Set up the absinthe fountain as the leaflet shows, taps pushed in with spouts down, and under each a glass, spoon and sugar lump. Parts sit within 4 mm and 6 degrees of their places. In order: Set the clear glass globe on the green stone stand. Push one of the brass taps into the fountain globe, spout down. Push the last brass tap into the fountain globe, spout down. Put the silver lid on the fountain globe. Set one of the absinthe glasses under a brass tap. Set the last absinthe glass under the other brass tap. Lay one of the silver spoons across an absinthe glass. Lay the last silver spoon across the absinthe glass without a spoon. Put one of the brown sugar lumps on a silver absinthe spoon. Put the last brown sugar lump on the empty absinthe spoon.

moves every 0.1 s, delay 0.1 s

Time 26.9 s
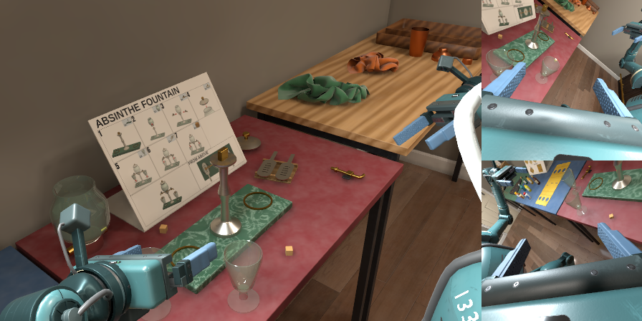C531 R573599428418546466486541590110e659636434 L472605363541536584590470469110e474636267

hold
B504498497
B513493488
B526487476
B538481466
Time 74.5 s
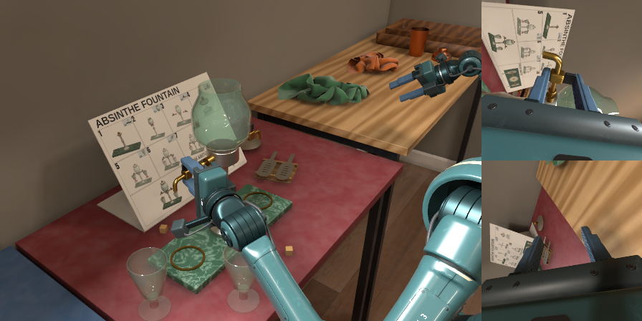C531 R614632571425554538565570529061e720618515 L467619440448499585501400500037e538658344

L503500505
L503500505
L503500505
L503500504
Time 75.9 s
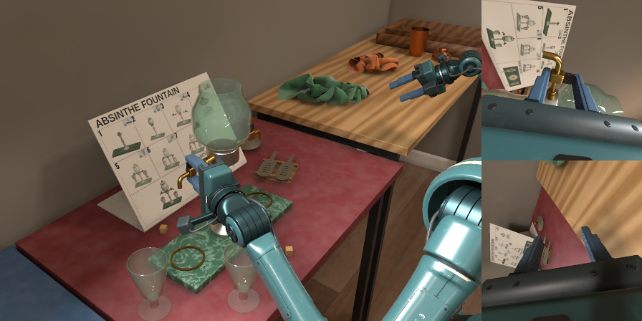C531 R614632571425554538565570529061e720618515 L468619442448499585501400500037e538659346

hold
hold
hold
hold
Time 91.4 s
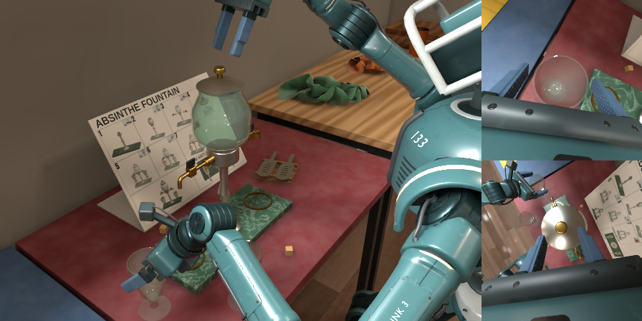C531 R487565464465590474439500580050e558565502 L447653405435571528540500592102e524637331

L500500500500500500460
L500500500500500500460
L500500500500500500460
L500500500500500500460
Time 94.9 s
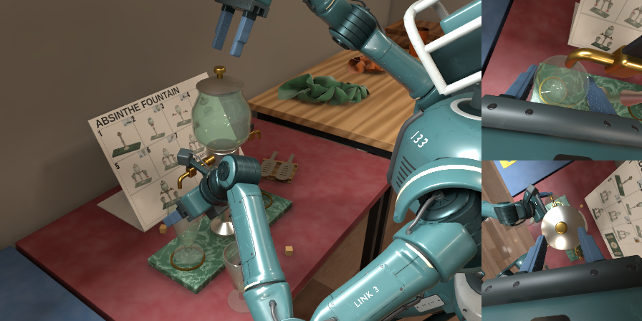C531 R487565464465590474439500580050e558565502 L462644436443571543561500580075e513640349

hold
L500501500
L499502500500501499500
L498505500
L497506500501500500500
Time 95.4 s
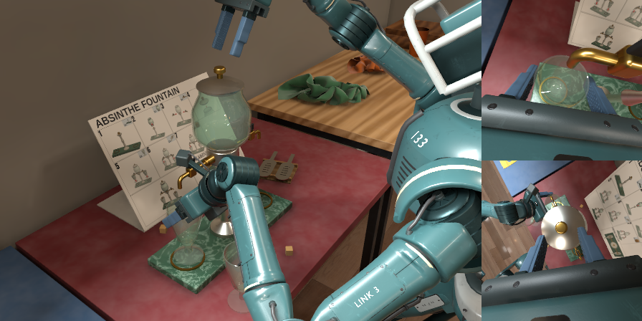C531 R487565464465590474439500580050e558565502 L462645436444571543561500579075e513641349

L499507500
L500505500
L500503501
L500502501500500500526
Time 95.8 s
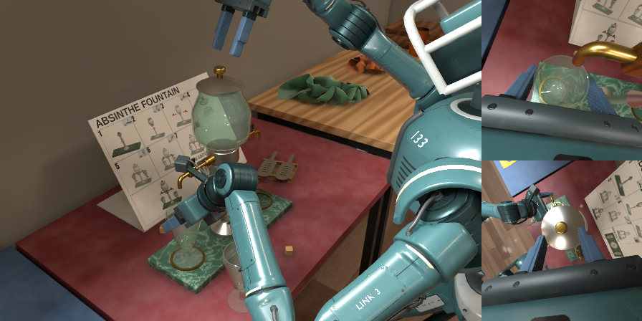C531 R487565464465590474439500580050e558565502 L461647436444571544561499579075e514642348

hold
hold
hold
hold
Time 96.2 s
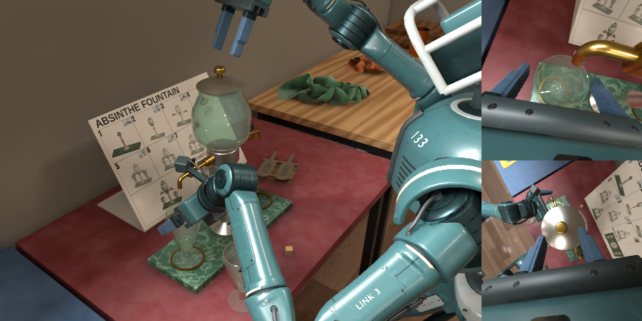C531 R487565463465590474439500580050e558565502 L461648436444571544561499579101e514642348

hold
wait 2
R502499492500498503540 L503496497
R504500481498496508540 L506492495
R508503468496494513540 L511485492
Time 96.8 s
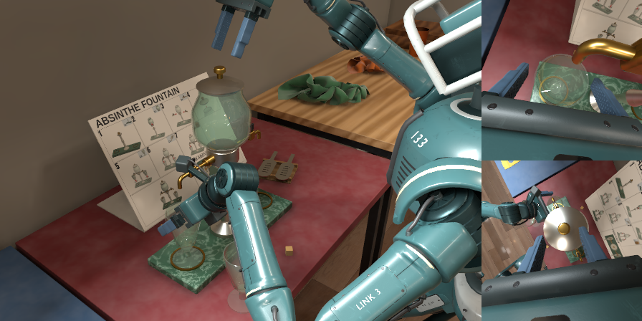C531 R488565461462588473438498578059e558565503 L462646435444571544561499579101e514642348

R512508458495492517538 L514480489
R515516452494491517500 L516474485
R516525452493491516500 L515470483499500499500
R515534456494492513500 L511465479
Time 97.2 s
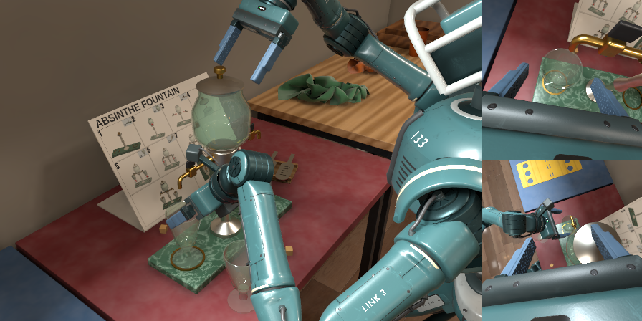C531 R493571442446575462431487571095e557572513 L469637430444571544561499579101e515638344

R514542461495493509500 L507459476499499498500
R512547466496494505500 L504454472
R510551472496495502500 L501450470499499498500
R509554477497496500500 L500449469498499498500e496467494
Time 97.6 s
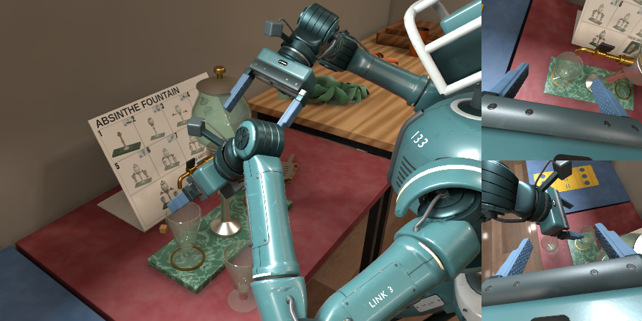C531 R498590426442565452427483566101e553583517 L471618419445572542560499580101e513629340

R508556481498497497500 L500450470498499498500e500461489
R506558485498497495500 L500455473499499498500e505459486
R503558488498497493500e493537498 L500463478500499498500e504468489
R501556492498498492500e495537498 L500476485500499499500e503482495
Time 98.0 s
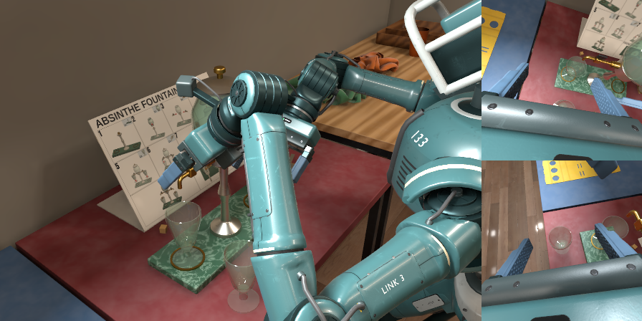C531 R501615418447566447423489563101e550596517 L471597406447575540559499581101e513613336

R500551496499499491500e498531499 L500487492e502489498
R500538498499499493500e500521501 L499494497
R500525499499499495500
R499512500
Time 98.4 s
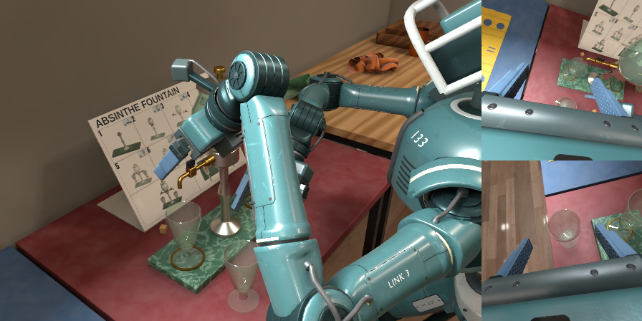C531 R501635416456570444421499561101e548610517 L471592403447575539558499581101e514607334

hold
hold
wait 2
R498504498
R496509496
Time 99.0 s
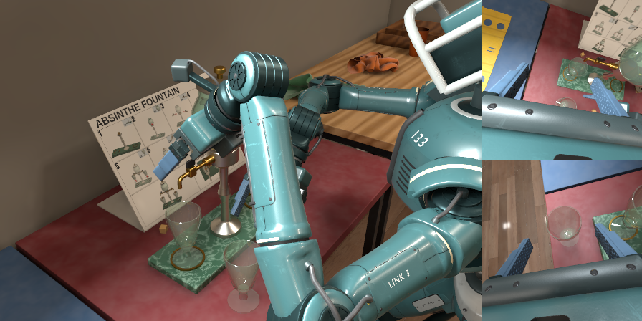C531 R501636416457571444421500561101e548611517 L471592403447575539558499581101e515607334

R493515493500500501500
R490519490500501502500
R488522487
R488521485
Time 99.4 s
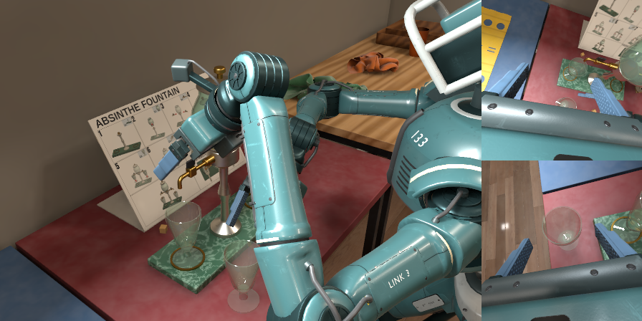C531 R498643414456570445421499562101e547615514 L471592403447575539558499581101e515607334

R489517487
R492513489
R495509493
R497504497
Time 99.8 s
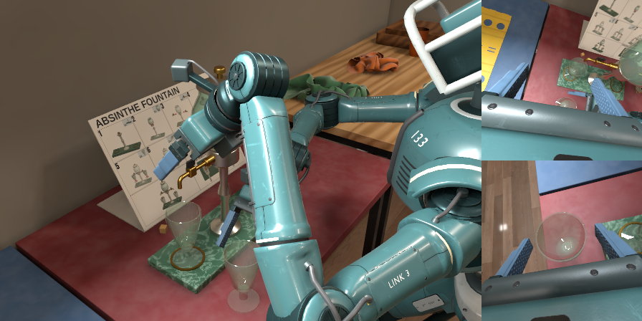C531 R493650408455570445421499562101e546619507 L471592403447575539558499581101e515607334

R499501499
hold
hold
R500500500500500500460
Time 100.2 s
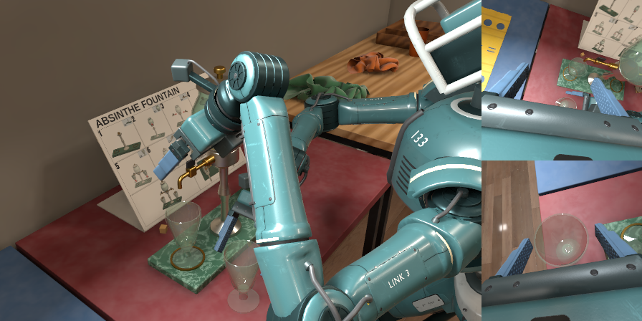C531 R492652407455570445421498562101e546619506 L471592403447575539558499581101e515607334

R500500500500500500460
R500500500500500500460
R500500500500500500460
R500500500500500500460
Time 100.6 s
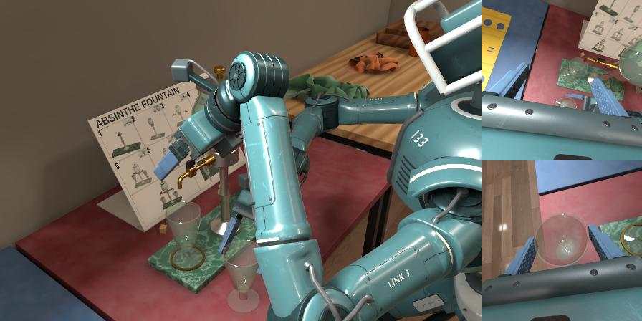C531 R492652407455570445421498562078e546619506 L471592403447575539558499581101e515607334

R500500500500500500460
R500500500500500500490
R500500500500500500490
R500500500500500500490
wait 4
R500497500
R500493501
R501487503
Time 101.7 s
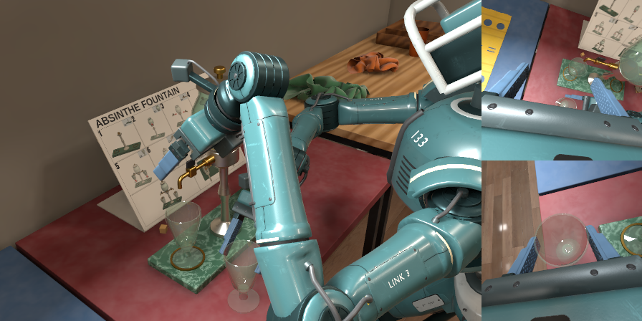C531 R492652407455570445421499562075e546619506 L471592403447575539558499581101e515607334

R504484509
R509484520500502500500
R514486532500503500500
R519488544500505500500
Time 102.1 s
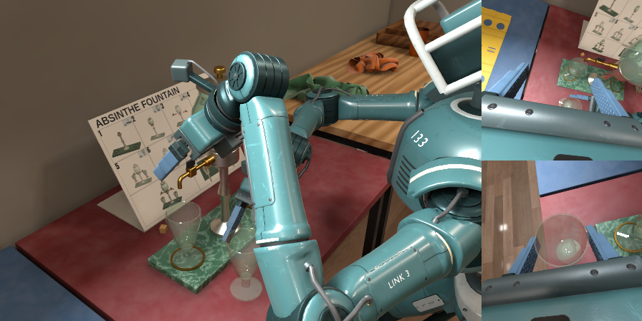C531 R494645411455570445422499563075e547616511 L471592403447575539558499581101e515607334

R521489553500507500500
R521490557500509500500e527495548
R519492558500511499500e530493545
R516493559500512499500e534495543
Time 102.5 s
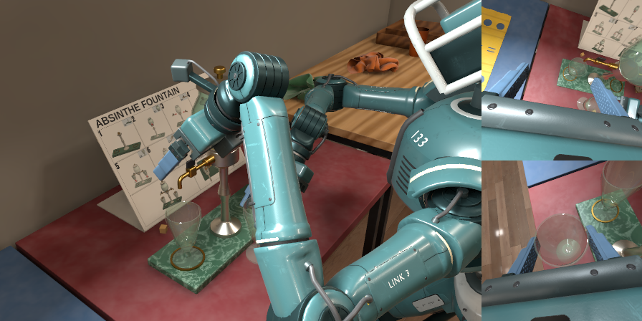C531 R503641433449570450429499570075e556614530 L471592403447575539558499581101e515607334

R513495560500512499500e538497541
R510498561500513500500e542498538
R508501562500513500500
R506504562500512499500
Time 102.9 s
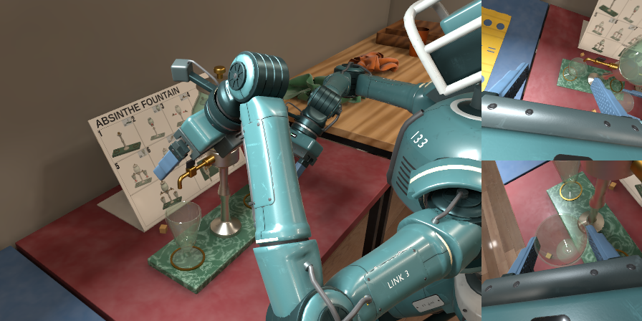C531 R509638459441570460443499582075e572613548 L471592403447575539558499581101e514607334

R504506560500511499500
R498506549500510500500
R492506535500508500500
R485505518500505500500
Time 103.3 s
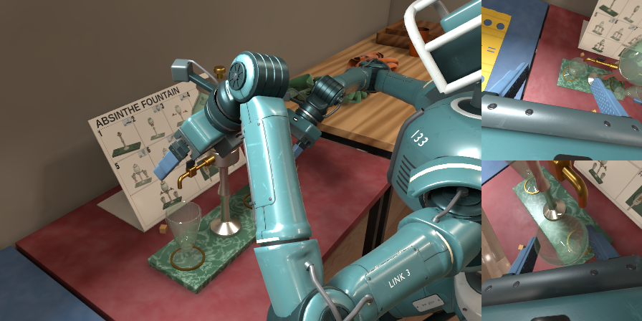C531 R511640484436570470458500591075e591614559 L471592403447575539558499581101e515607334

R481504504
R484503496
R489502496
R495500498e495498498
